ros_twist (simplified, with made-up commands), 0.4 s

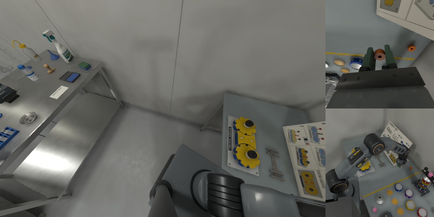R 263 -504 946, 0 0 -100, 53 -85 0, 26. Base. Camera -3 204 1600, 43 28 -86, 55 -84 0

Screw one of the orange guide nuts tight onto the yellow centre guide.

twist: {linear: {x: 0.094, y: 0.210, z: 0.018}, angular: {x: 0.01, y: 0.01, z: 0.97}}
gripper: {position: 0.014}
cmd_vel: {linear: {x: 0.000, y: 0.000}, angular: {z: 0.000}}
